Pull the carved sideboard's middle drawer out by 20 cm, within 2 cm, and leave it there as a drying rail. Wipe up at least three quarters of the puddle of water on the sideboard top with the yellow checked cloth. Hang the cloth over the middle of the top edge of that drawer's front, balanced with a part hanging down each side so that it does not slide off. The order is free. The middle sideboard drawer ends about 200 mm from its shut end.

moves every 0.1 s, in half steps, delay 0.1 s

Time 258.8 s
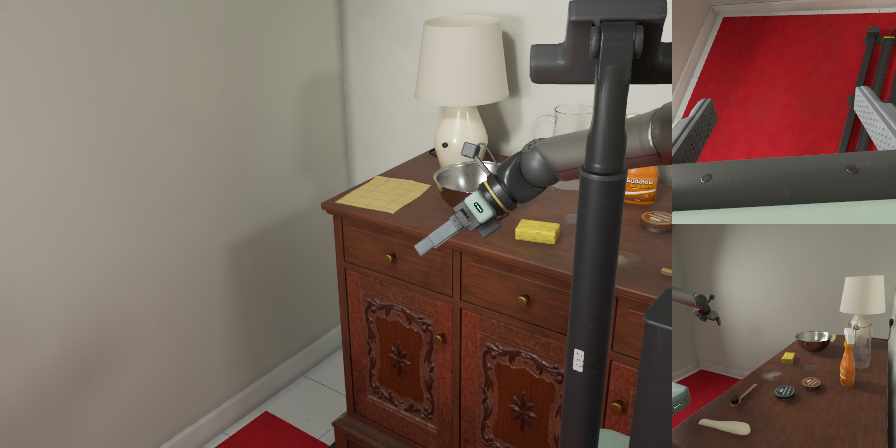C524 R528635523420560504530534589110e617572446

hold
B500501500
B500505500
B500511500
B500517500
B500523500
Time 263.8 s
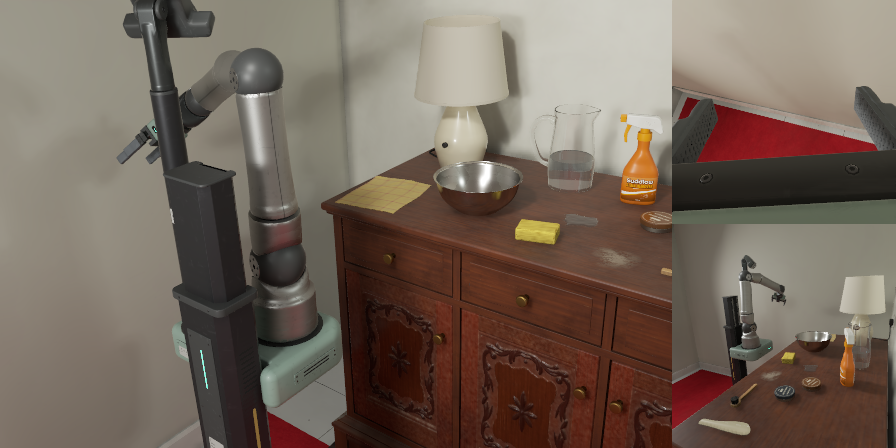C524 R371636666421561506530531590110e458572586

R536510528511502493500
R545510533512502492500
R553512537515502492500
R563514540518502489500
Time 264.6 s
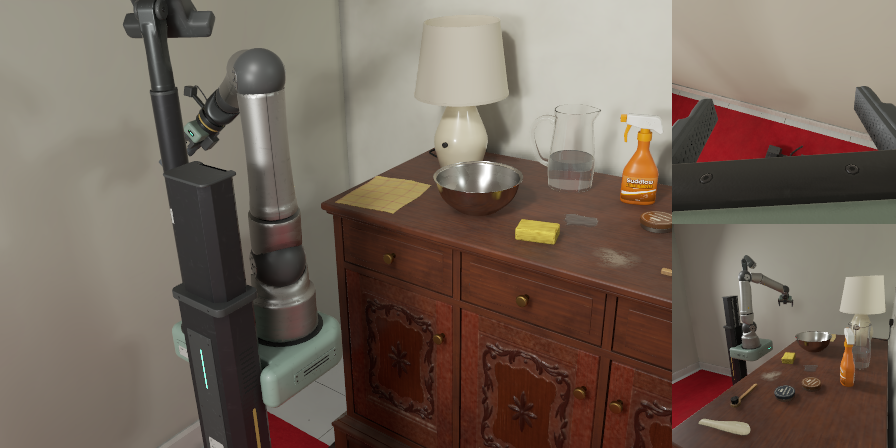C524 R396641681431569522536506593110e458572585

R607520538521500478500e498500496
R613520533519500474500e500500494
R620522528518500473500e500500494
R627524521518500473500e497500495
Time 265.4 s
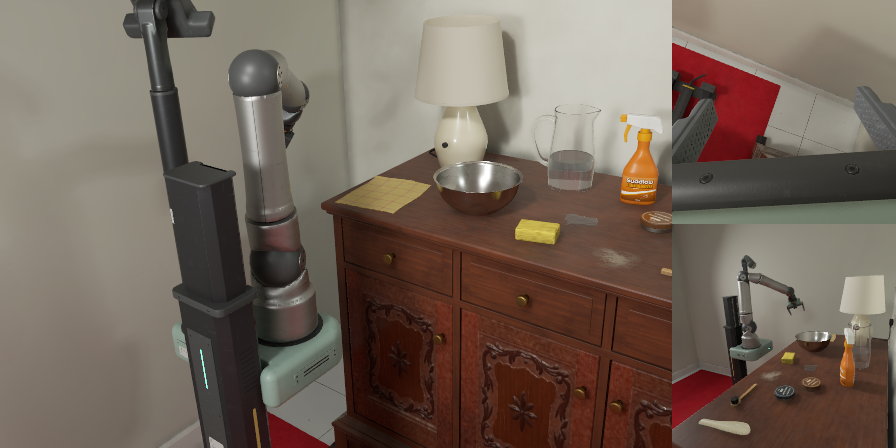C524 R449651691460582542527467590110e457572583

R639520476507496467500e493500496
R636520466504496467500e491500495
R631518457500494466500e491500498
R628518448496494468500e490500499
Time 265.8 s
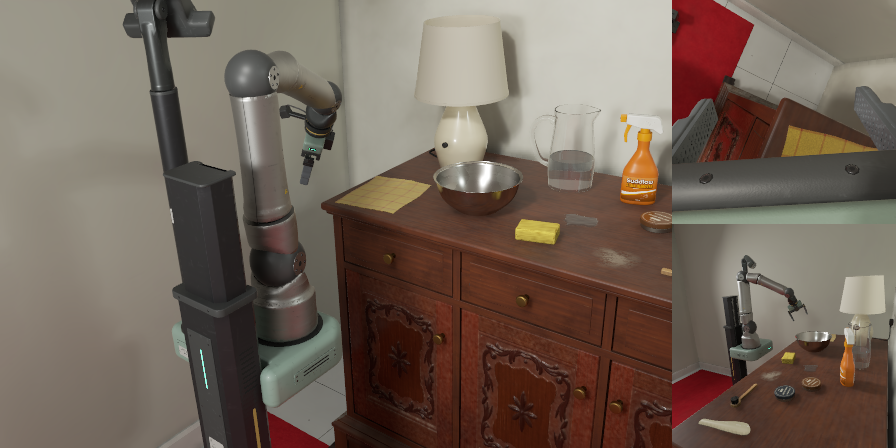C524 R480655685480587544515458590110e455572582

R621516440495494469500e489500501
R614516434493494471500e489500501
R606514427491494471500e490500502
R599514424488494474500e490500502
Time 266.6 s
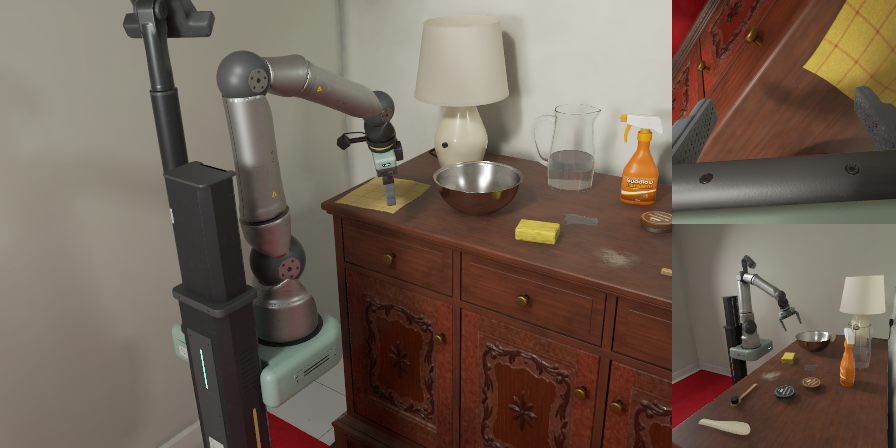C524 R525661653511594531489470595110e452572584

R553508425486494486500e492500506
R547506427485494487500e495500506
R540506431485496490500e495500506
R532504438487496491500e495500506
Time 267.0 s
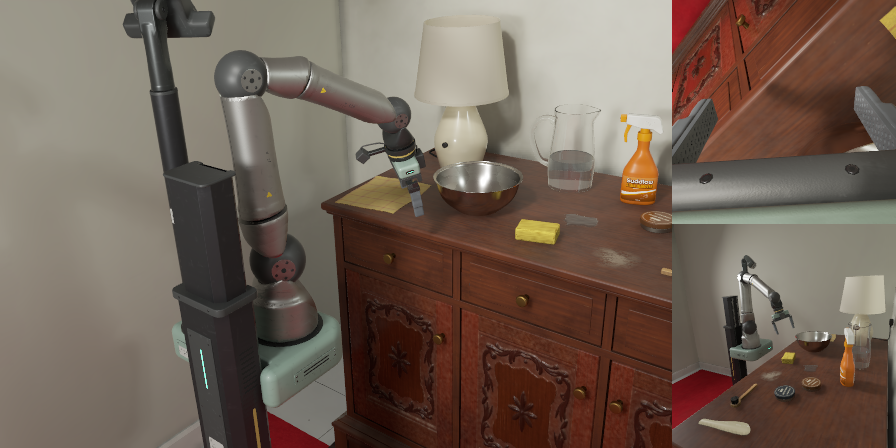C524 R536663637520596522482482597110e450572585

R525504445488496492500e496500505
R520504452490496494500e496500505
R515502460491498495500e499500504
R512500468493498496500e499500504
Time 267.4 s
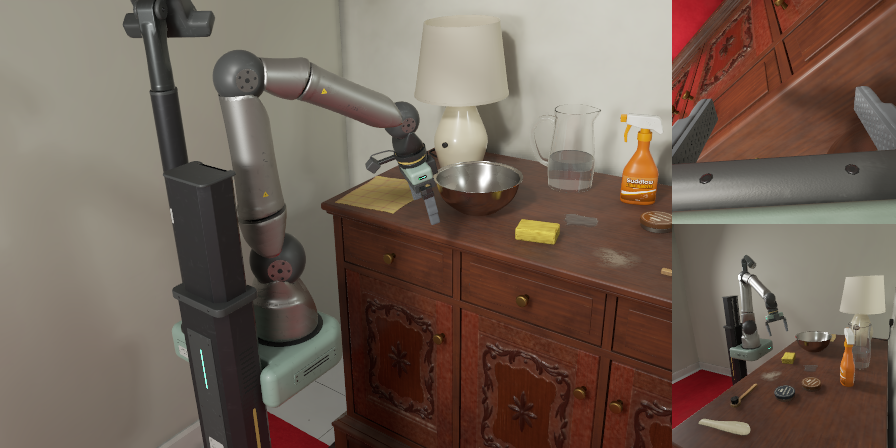C524 R542664625524596515478491597110e450572586

R509500477496498499500e500502503
R504502485497500500500
R502500494
R501500498498500499500
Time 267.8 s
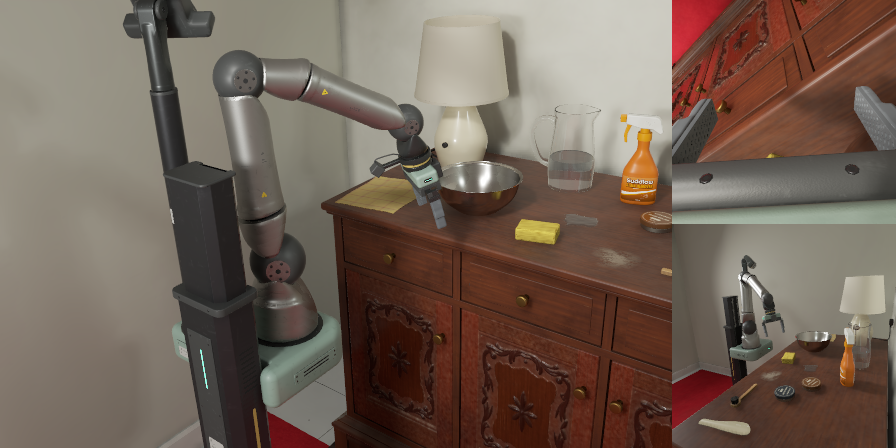C524 R543664621525596512477494597110e450573587

hold
hold
R501500498500498500497
R512508489503494497500
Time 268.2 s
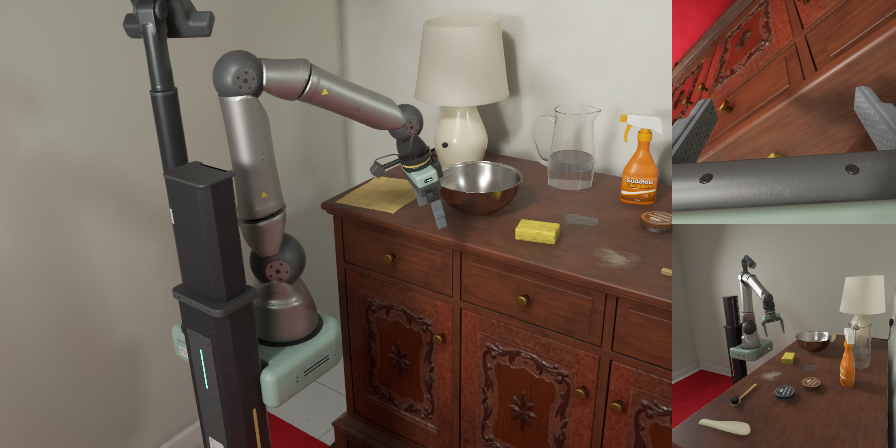C524 R543664621525596511477495597109e450572587

R526518475506490492493
R543530458512480489500
R557538446516474485493
R565540439516472482500
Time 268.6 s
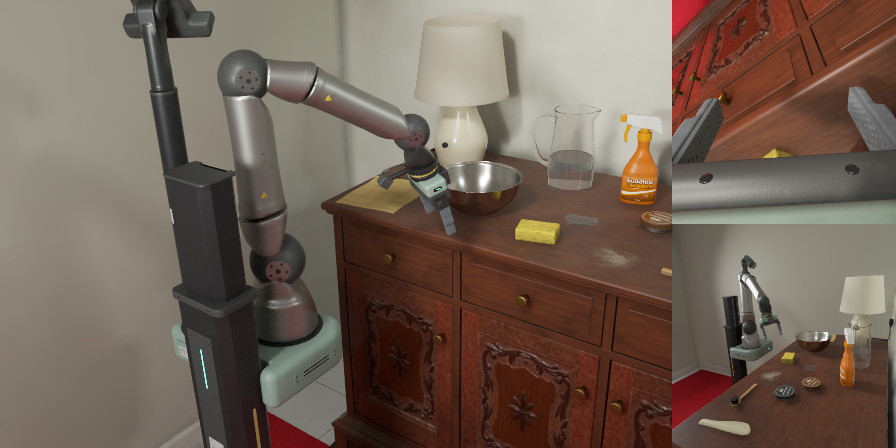C524 R552670612530592524463489592093e456572585

R563540438514470480492
R563542438516470482500
R563544435516470482500
R563546438515470479493
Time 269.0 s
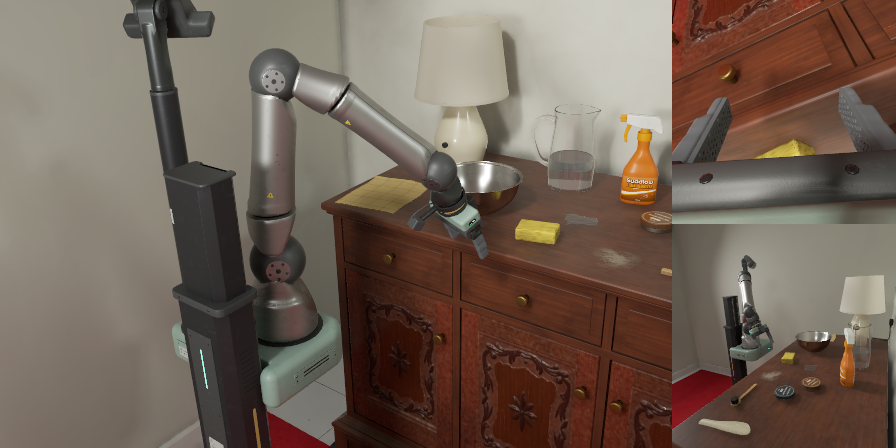C524 R564678600534585539444485582085e476574584

R561550444515472479500
R553558456516478482494
R539570473512484486500
R525576489509492489496
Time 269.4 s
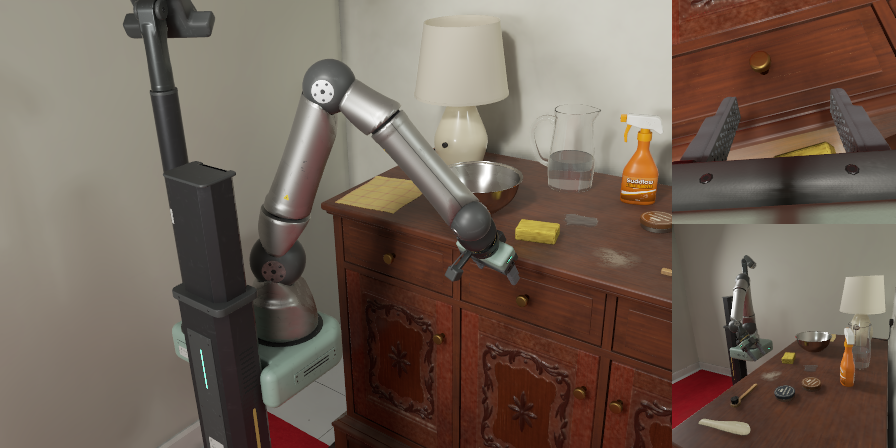C524 R577690589537575555428485568072e499582577

R513578503508498491500
R508570506506500492500
R505552507504500495500
R503530503
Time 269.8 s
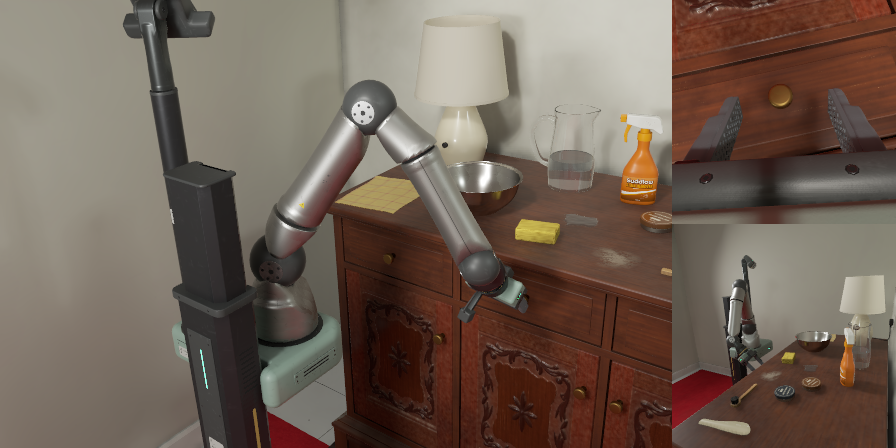C524 R580707589540569560426486565068e512590572

R500512503501502498500
R500502500501502498497
R498500499500500500500
R500500500499500502497
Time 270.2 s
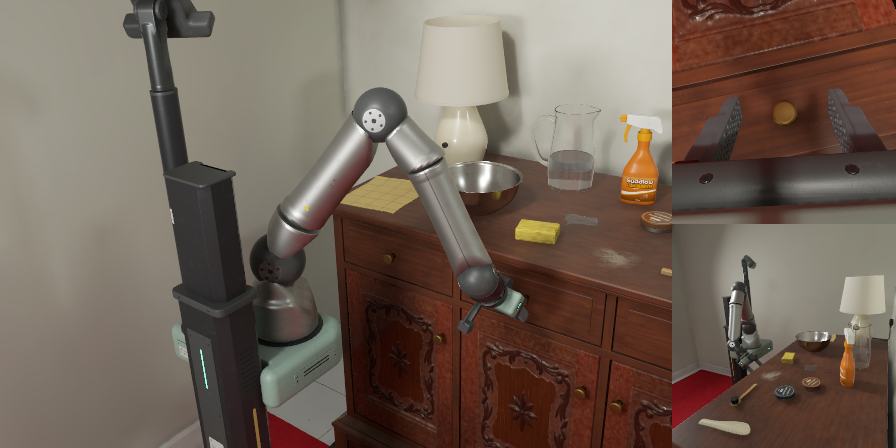C524 R580709589540569561426486566065e514591572

hold
R500498500
hold
hold
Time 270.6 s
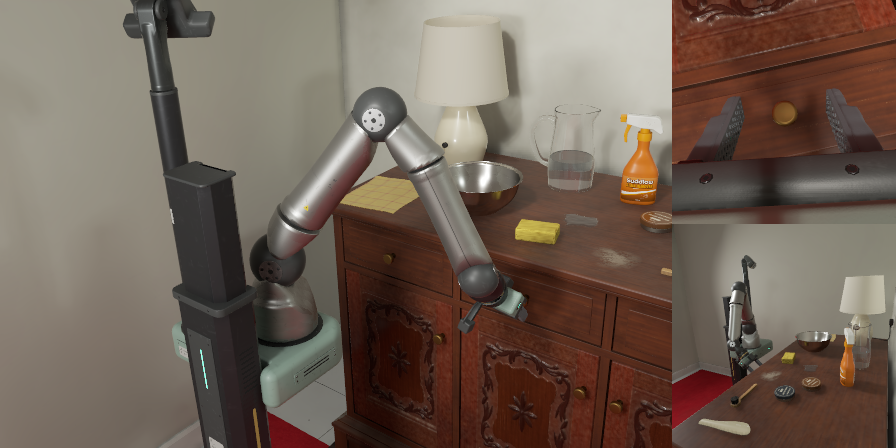C524 R580709590540569560426486566065e513590572

hold
R508502509
R516506519501500498494
R525508529
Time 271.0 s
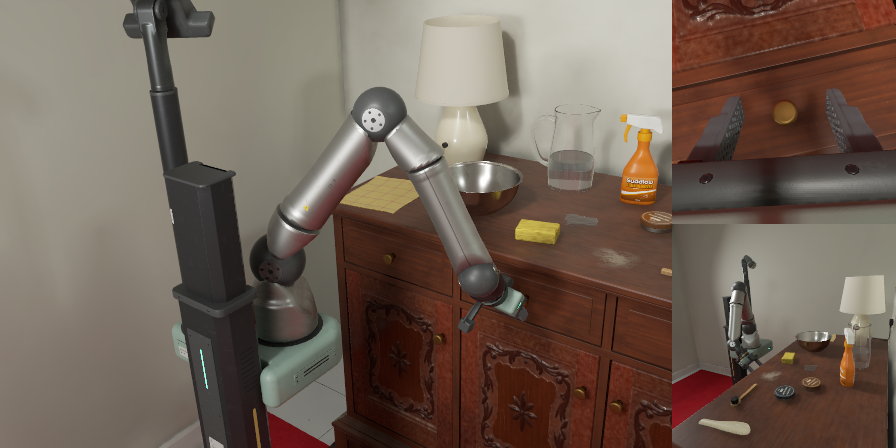C524 R581709591540569560426486566065e515591573

R531508534500500500491
R534510540
R531510537
R527508530
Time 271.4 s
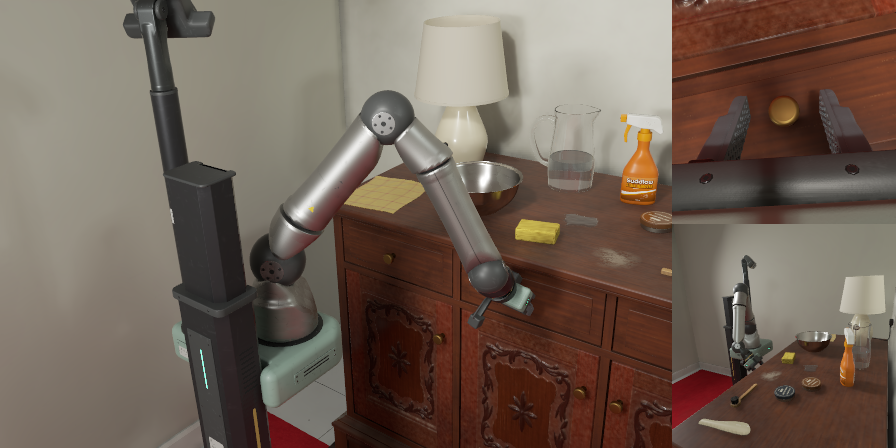C524 R588711599540569560426486566055e519594576

R520506522
R511502512
R503500503501498498497
R500500500
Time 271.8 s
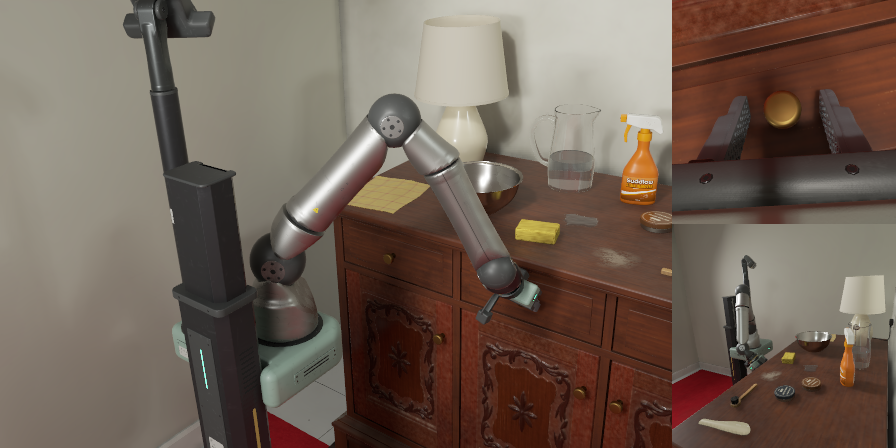C524 R592712603540569561426486566054e520595577

R500502500500500500460
R500500500500502500460
R499500502500500500473
hold
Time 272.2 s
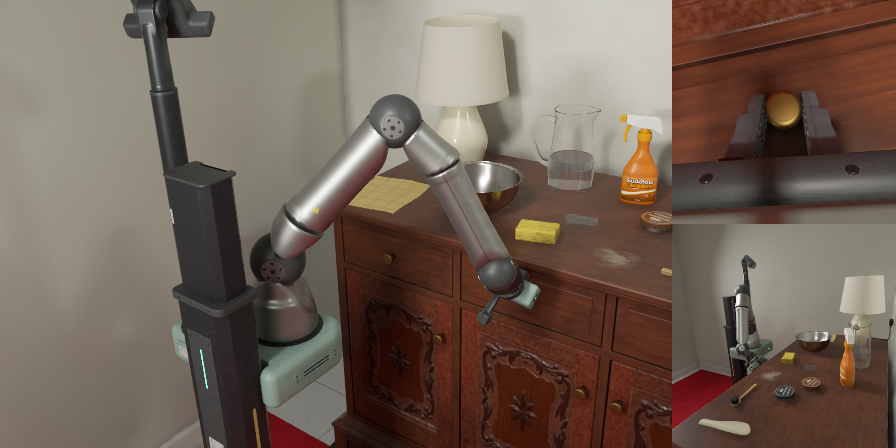C524 R592712603541568561426486565028e521596577

hold
hold
hold
hold
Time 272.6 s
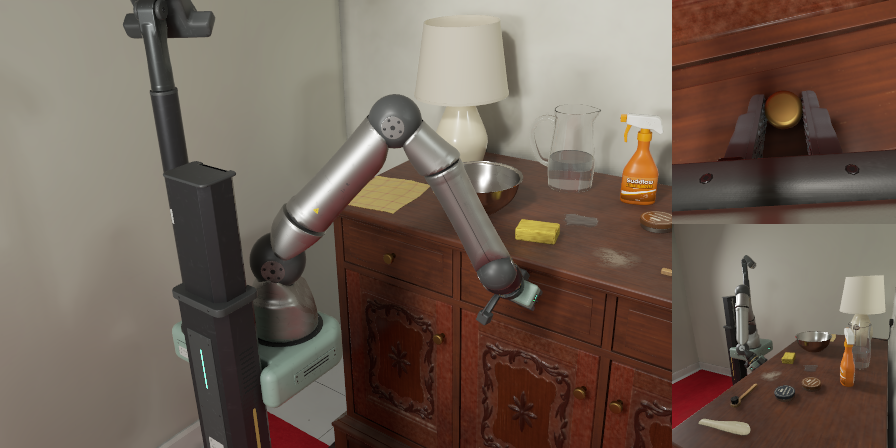C524 R592712603541568561426486565028e521595577

R491500492
R483500483
R472500471
R466500463
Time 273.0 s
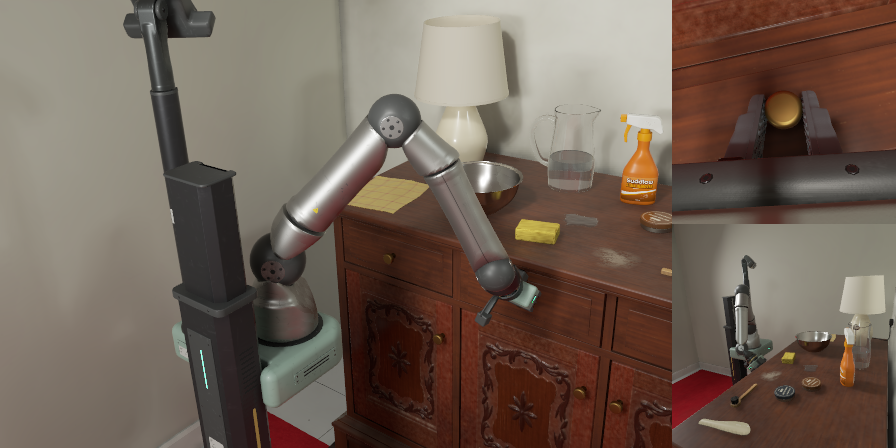C524 R590712600541568561426486565028e519595575

R456500452
R452500446
R449500443
R449500443
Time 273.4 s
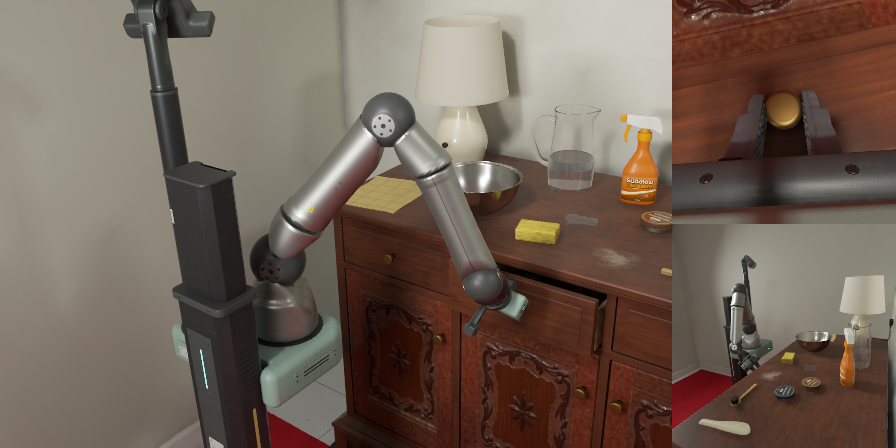C524 R580712590541568561425486565028e516593570

R449500443
R450500444
R450500444
R452500446
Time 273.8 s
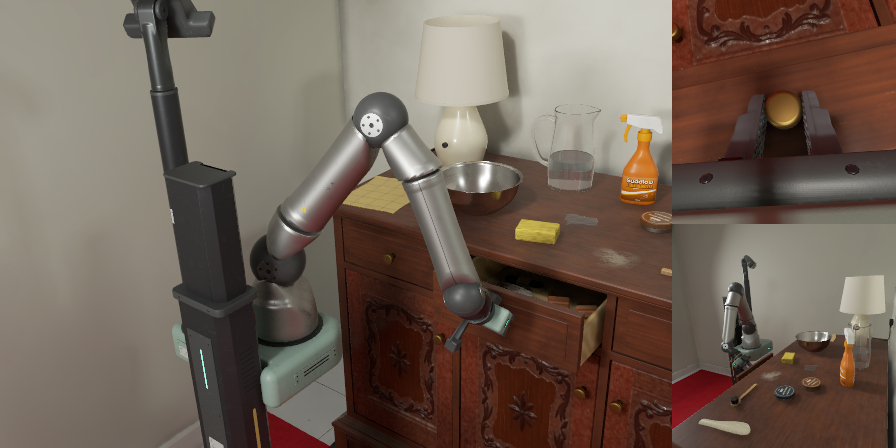C524 R568712576540568561425486565028e512591565

R458500451
R464500459
R472500468
R480500478
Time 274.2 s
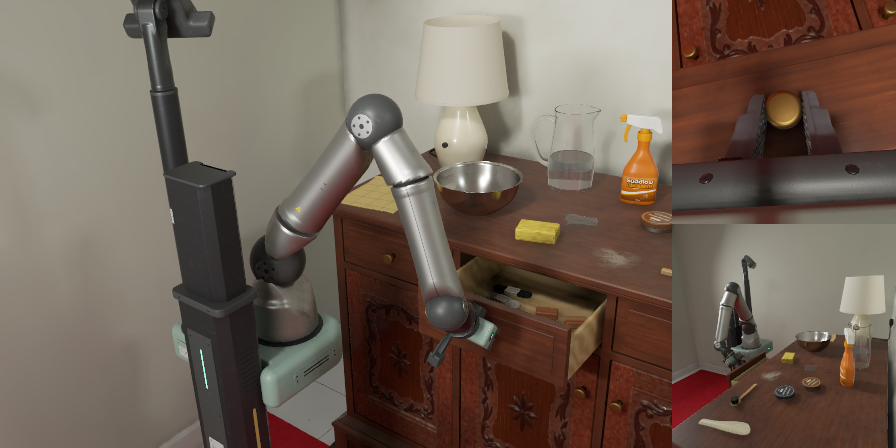C524 R560712567540568561425486565028e510591561

hold
R497500497
hold
hold
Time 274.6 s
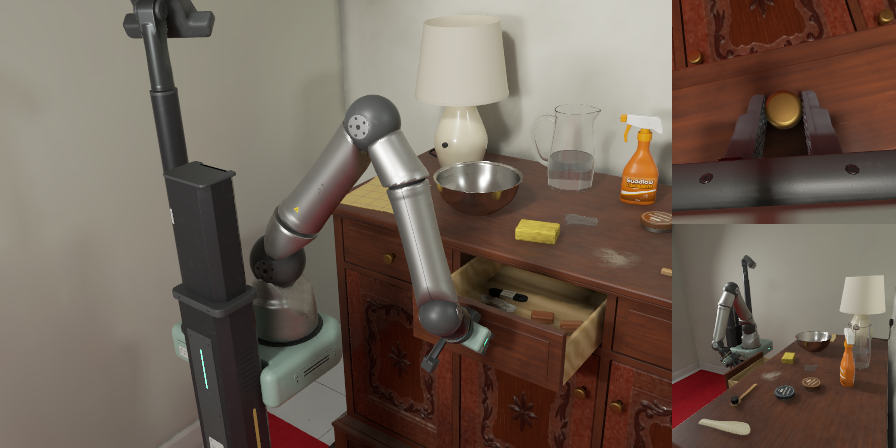C524 R559712565540568561425486565028e510591560

R500500500500502500533
hold
hold
hold
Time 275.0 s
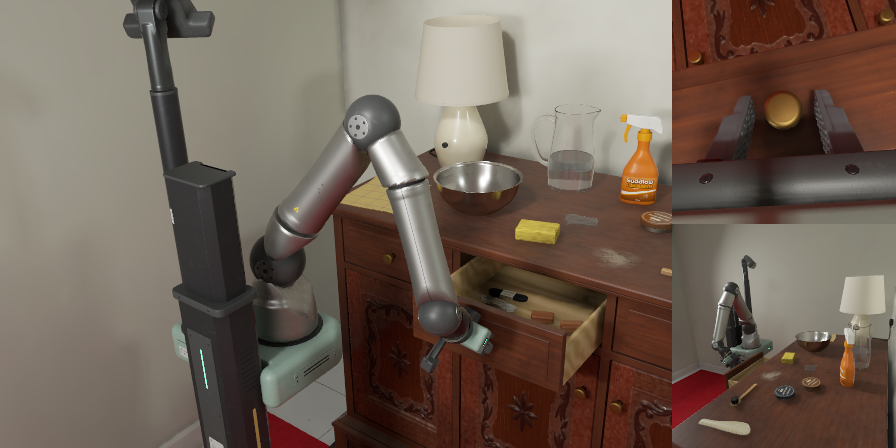C524 R558712565541568561426486565061e509591560

R497494497
R494480492
R489458488499500502500
R485438487495502503500
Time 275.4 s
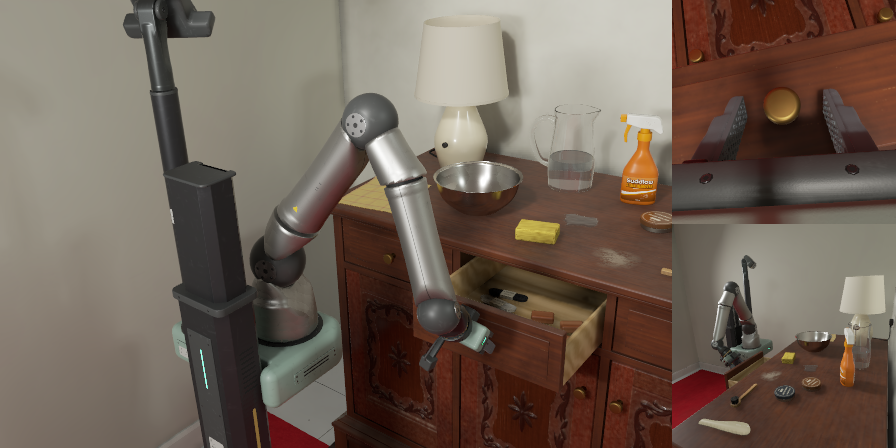C524 R558709564541568561426486566061e505588561

R485418490490504505500
R488404498488506508500
R491400516488504511500
R497406537487502512500
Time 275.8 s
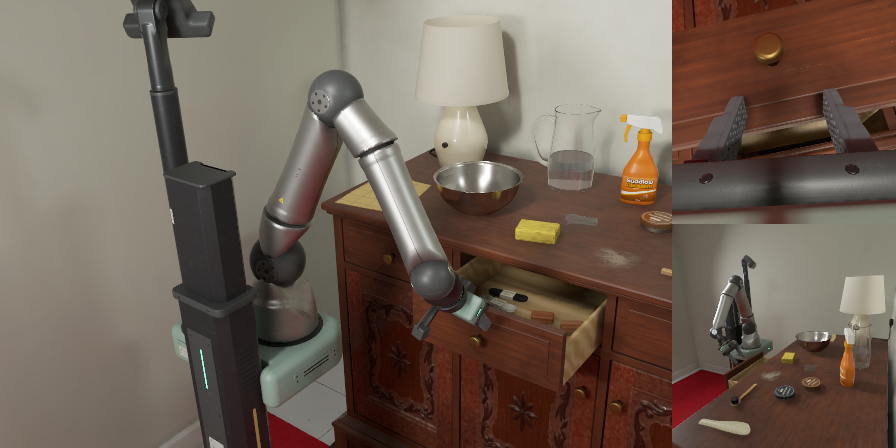C524 R555690563539575554429488569061e485577573

R501422561487500515500
R504440585490496518500
R505454602492492519500
R501466611490492518500
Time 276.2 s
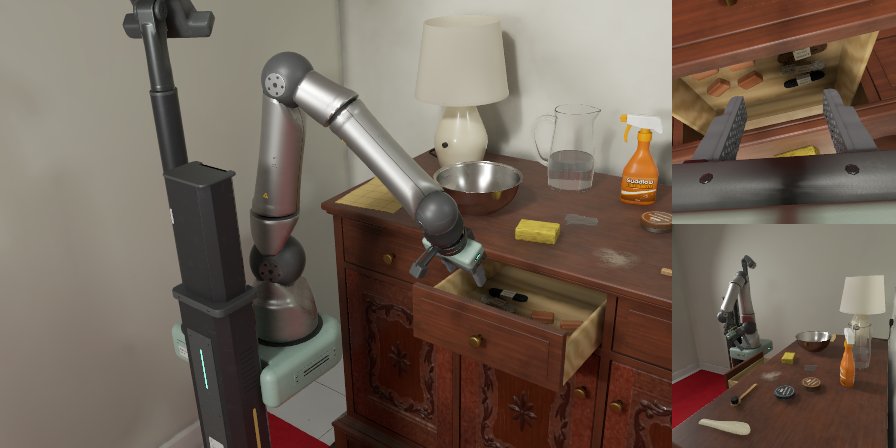C524 R555674578529583547429485569061e470573581

R494474615490492515500
R488480616490492515500
R484484618490492512500
R480486617489492509500
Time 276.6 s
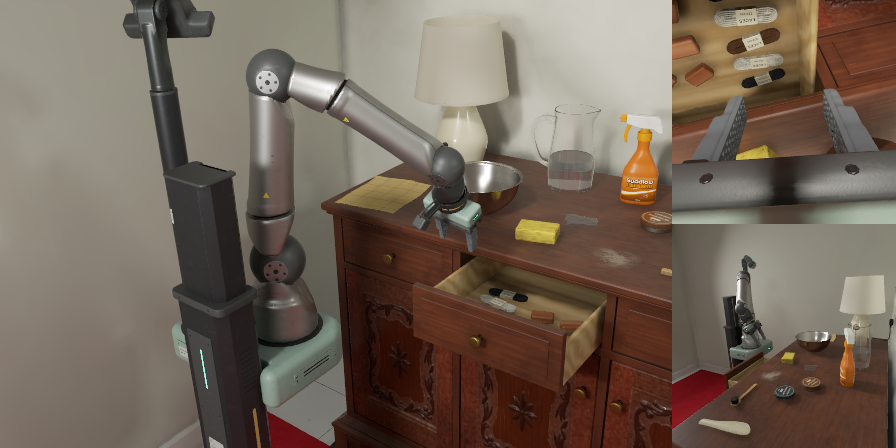C524 R553668607515590540426483566061e464572584

R473490616488494508500
R468492615488494505500
R464492614489494501500
R457494613490494499500
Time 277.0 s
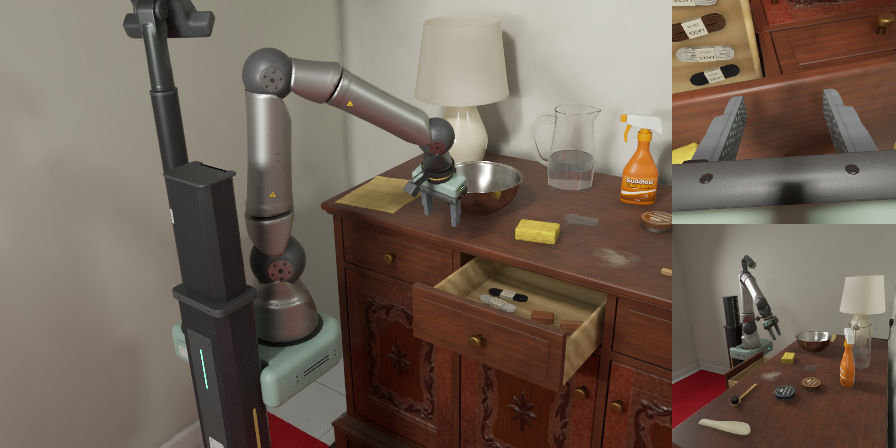C524 R547667629510594533424486564061e463572587

R452496612491494498500
R449498606493494496500
R445498602494496495500
R437500602497496495500
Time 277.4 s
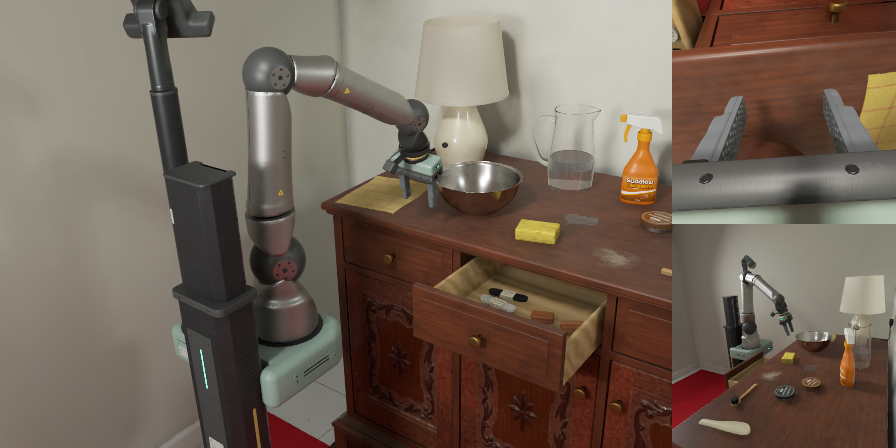C524 R536666653510596526421492561061e463572590

R431504599497496495500
R427510595498496493500
R426512590501496493500
R427514583504496493500
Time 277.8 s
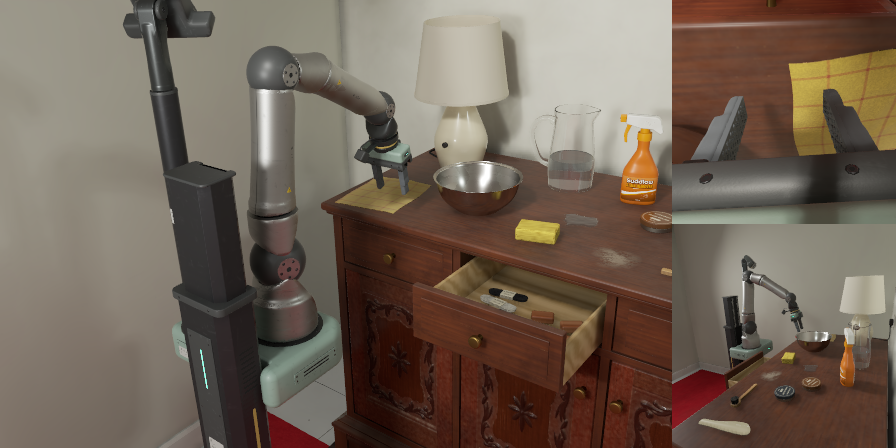C524 R519668677515596524419498559061e466573594

R437516568502496494500
R453512546501496496500
R473506529
R488502511
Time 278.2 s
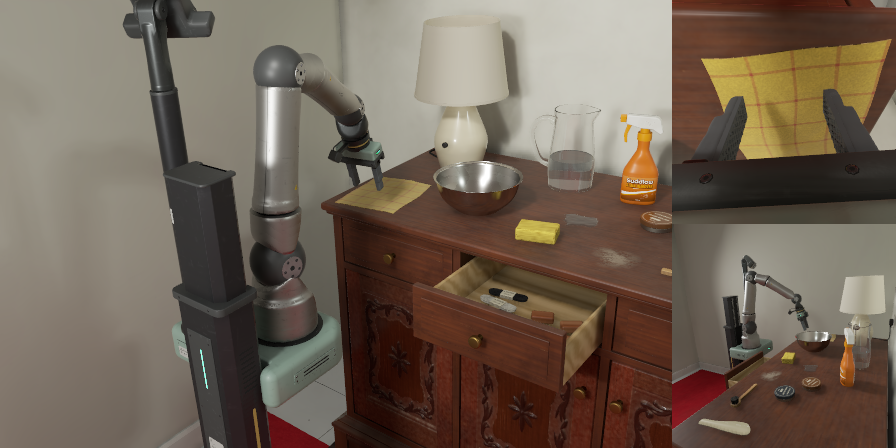C524 R508670689518595526418500557061e468574598

hold
R500500500
hold
R506508505
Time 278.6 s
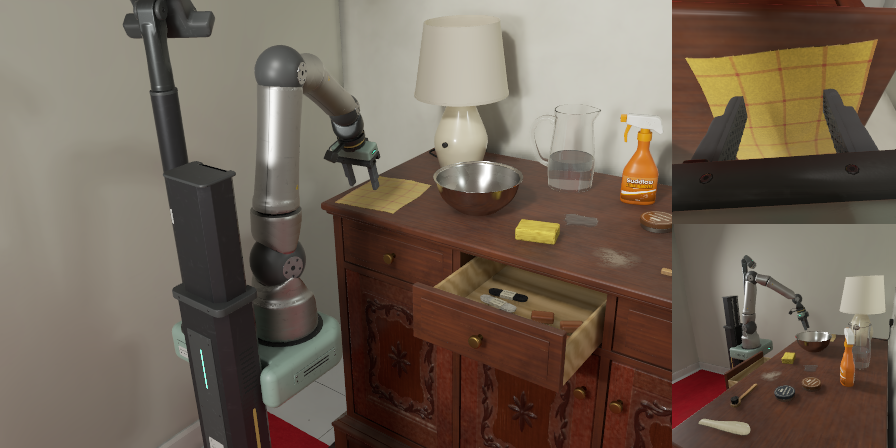C524 R508670689518595526418500557061e468574598

R514520514
R519532524e542510528
R521540531
R521540525
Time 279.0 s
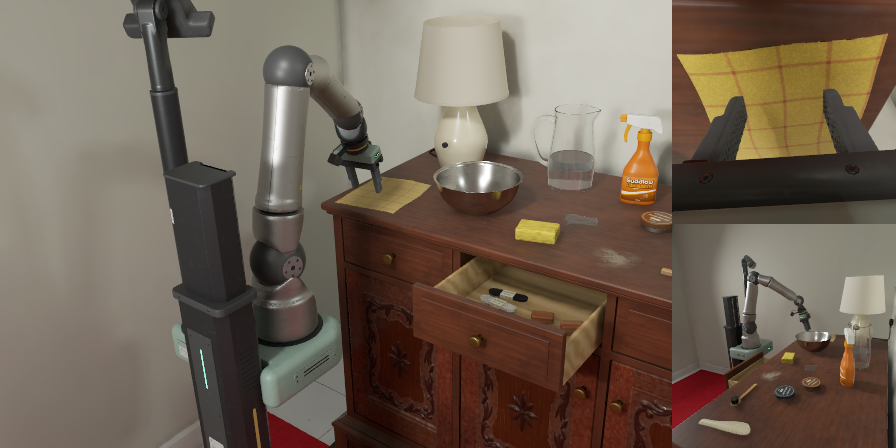C524 R512677694518595526418500557061e476576604

R511534515
R505522507
R502516501
R500510500
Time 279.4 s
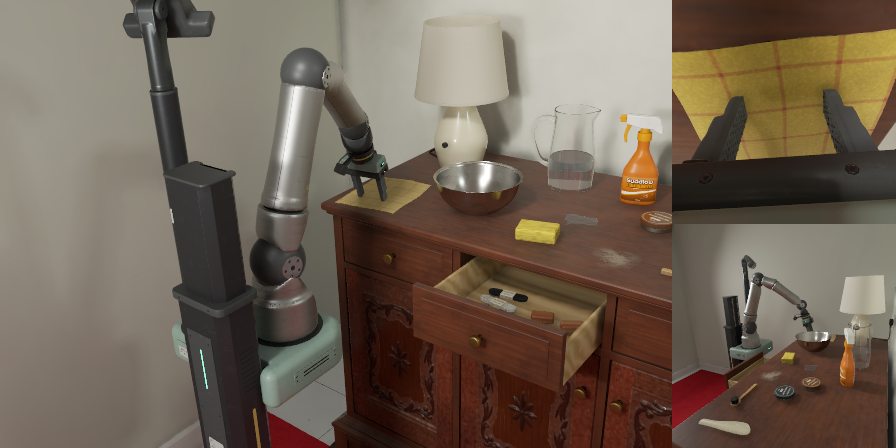C524 R513682696518595526418500557061e480577608

R500504500
hold
hold
hold
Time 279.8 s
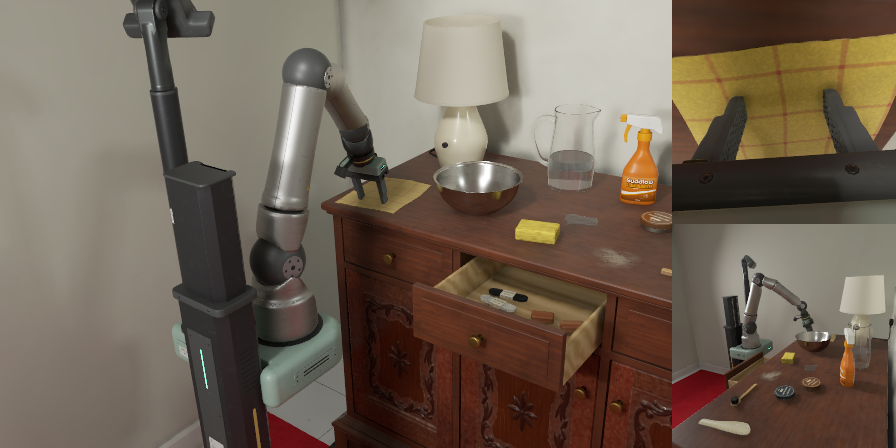C524 R513683696518595526418500557061e480578608

R500504500
R500508500
R500508500
R500510500
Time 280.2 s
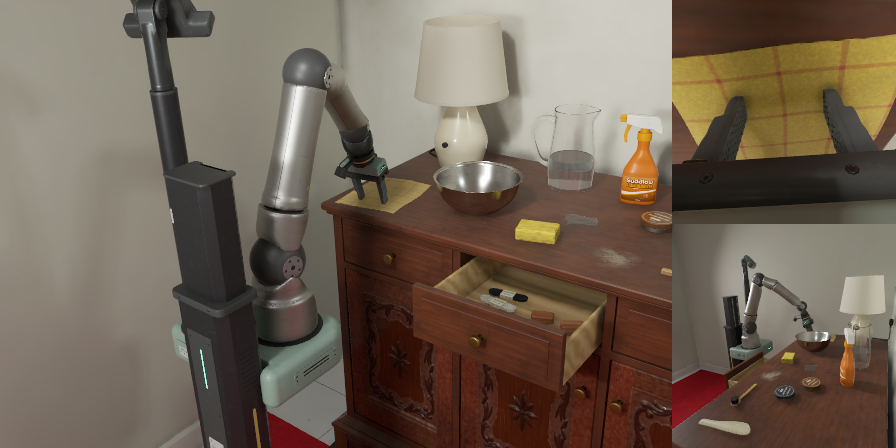C524 R513683696518595526418500557061e480578608

hold
hold
hold
R498508499500500500490
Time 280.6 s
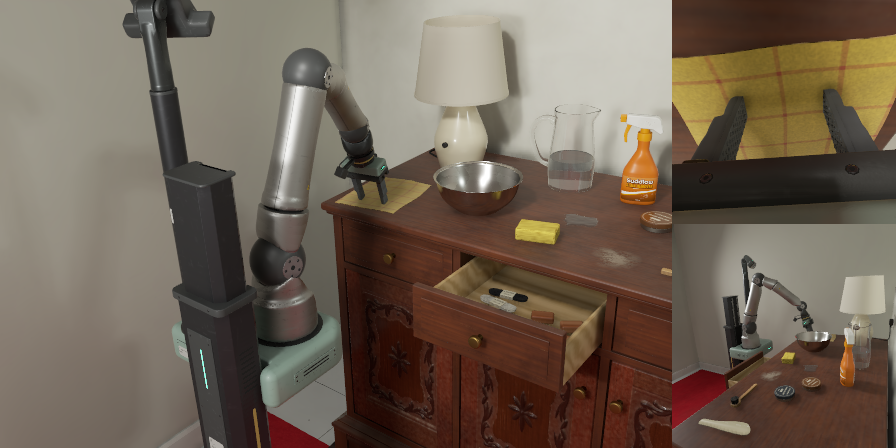C524 R513683696518595526418500557061e480578608

R498508496500500500490
R498506496499500502490
R498506496499502502490
R497506497500500500490
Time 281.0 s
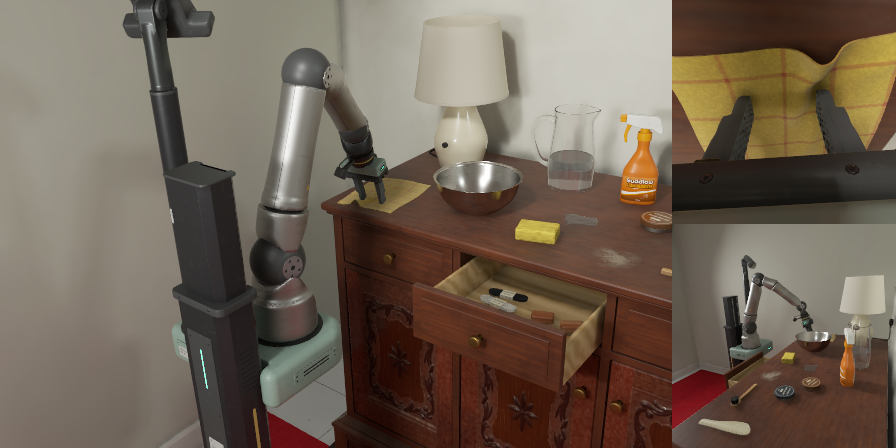C524 R513683695518595526418500557041e480577608

R497506497500500500490
R497506497499500502490
R498508496499500502490
R498506496500500500490
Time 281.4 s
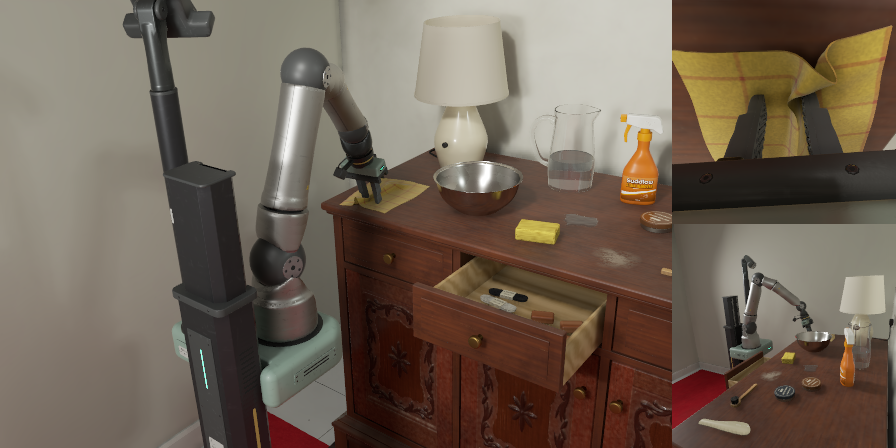C524 R513683695518595526418500557021e480577608

R498506496500500500490
R498506499499500502491
R498506499499500502494
hold
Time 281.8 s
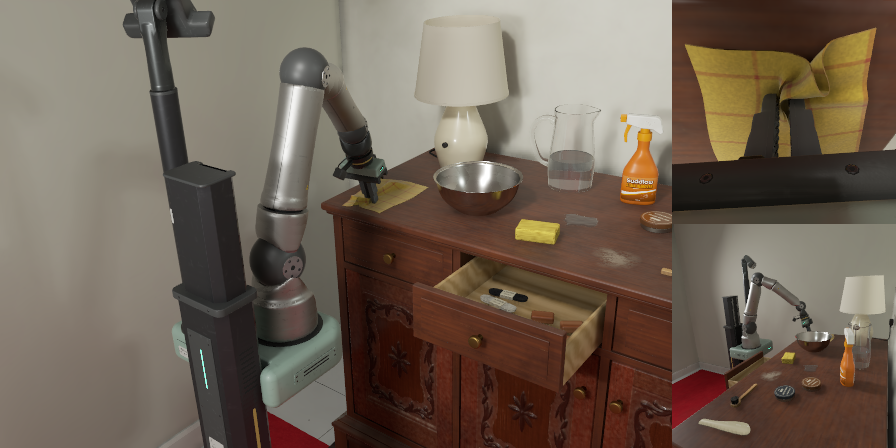C524 R513683694518595526418500557003e479577607

hold
R500494500
R500478500
R503456500
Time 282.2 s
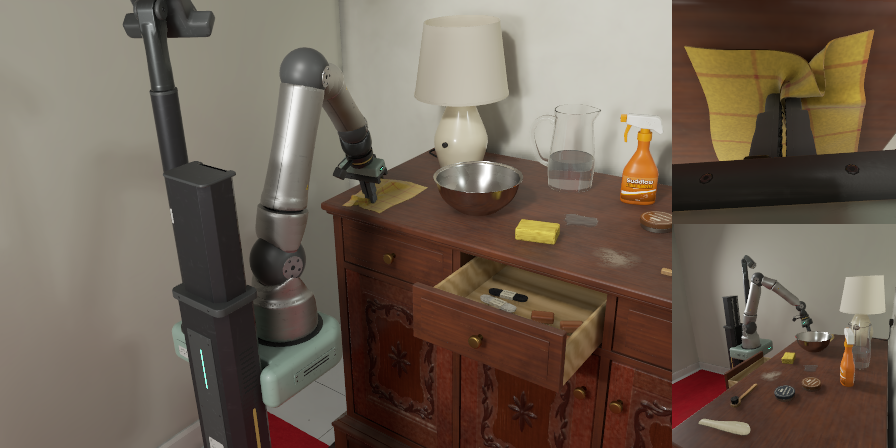C524 R512681694518595526418500557003e478577606

R504440498
R510424498500502500500
R517414496
R526406494501502498500
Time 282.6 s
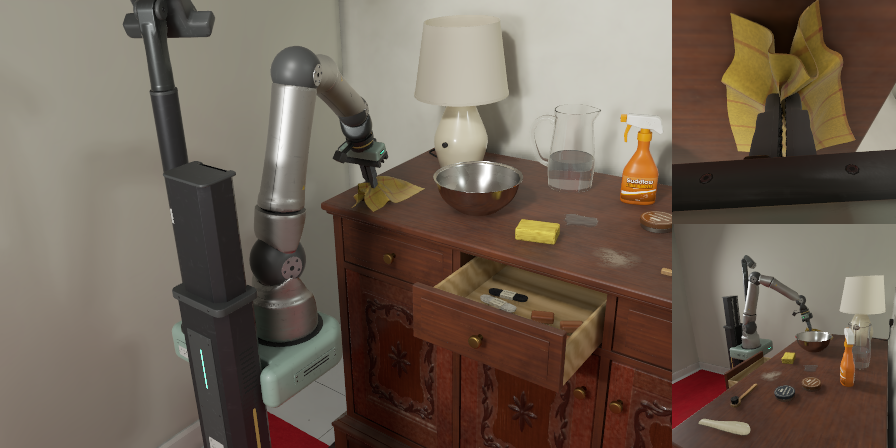C524 R514668694518595526418500558003e473574601

R533404492
R540406490501504498500
R549410489503506497500
R559414487503506497500
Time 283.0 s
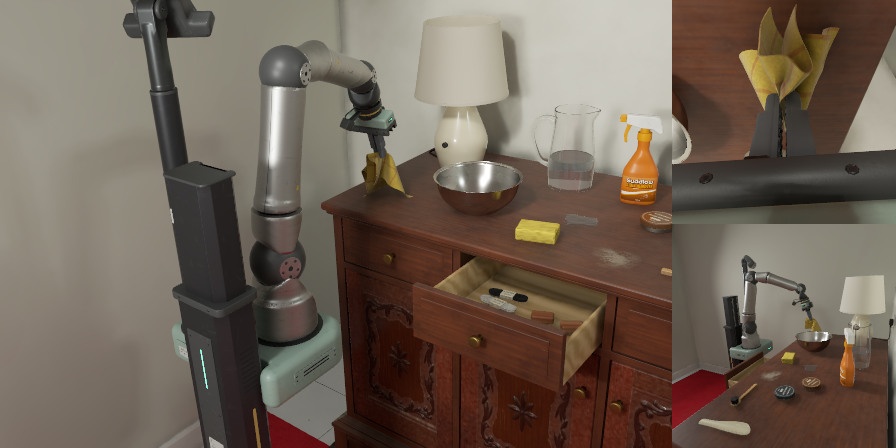C524 R522647692520594527420500559003e469573597

R568420484503506497500
R577426484503508497500
R581432479503508497500
R585440480504508495500
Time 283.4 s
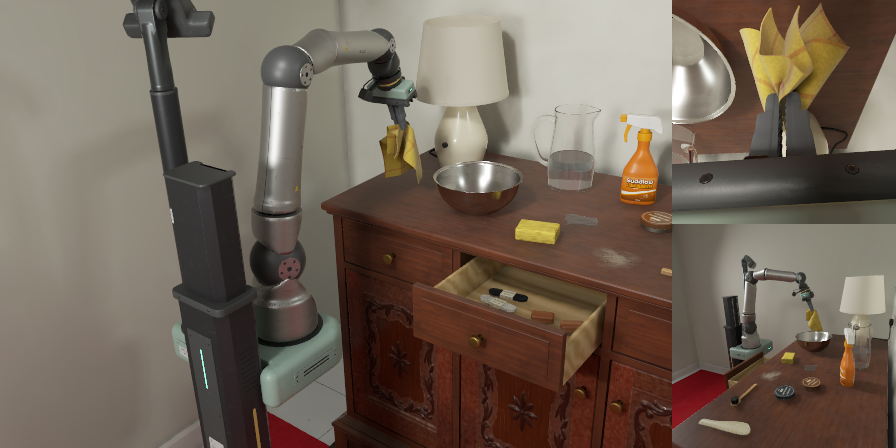C524 R537629688523593528423500563003e473574598

R589450479504508495500
R592464478504508495500
R599478476504510495500
R603490477504510495500
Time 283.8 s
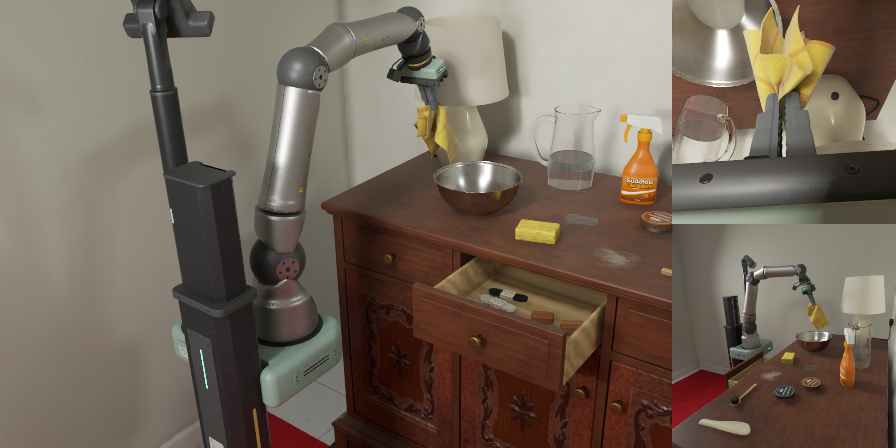C524 R557619683528592529427501568003e482576600

R606498474505510494500
R606502474505510494500
R606504474505510494500e563526506
R604508476504510495500
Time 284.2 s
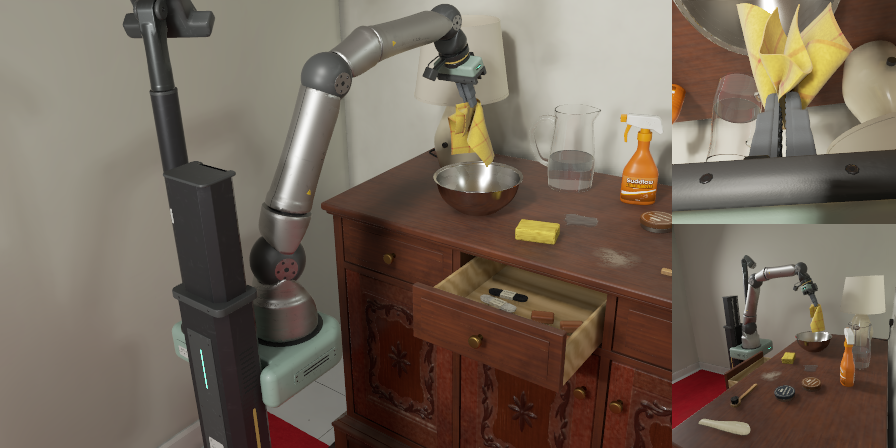C524 R581618678533590529432501574003e495581602

R604510473504510495500
R602516476505510494500
R599522476505510494500
R595530478505510494500
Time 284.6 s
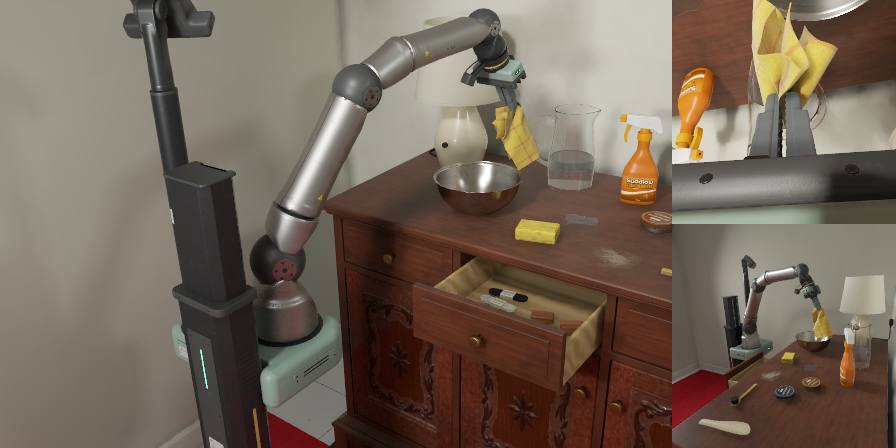C524 R603621672538588530438501578003e509589605

R592538478504508495500
R586544479504508495500
R582546481504508495500
R575550482
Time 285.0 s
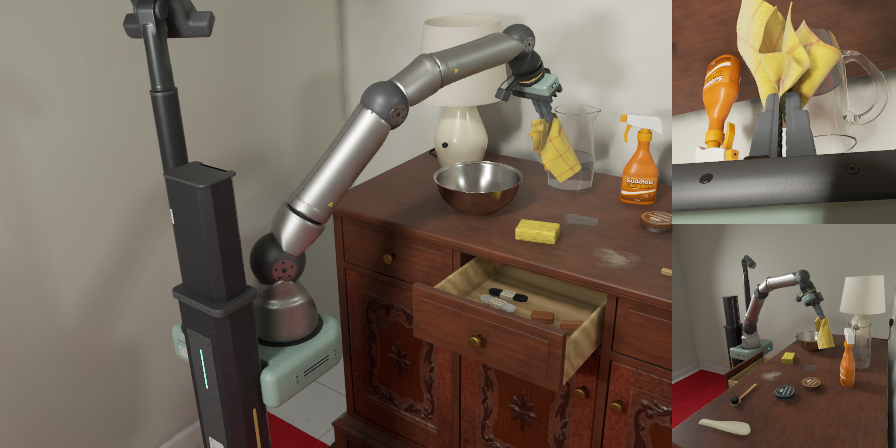C524 R623630667543585530443500582003e522600607

R569556480500502497500
R558562481501500498500
R545568484500494500500
R536574486499490502500
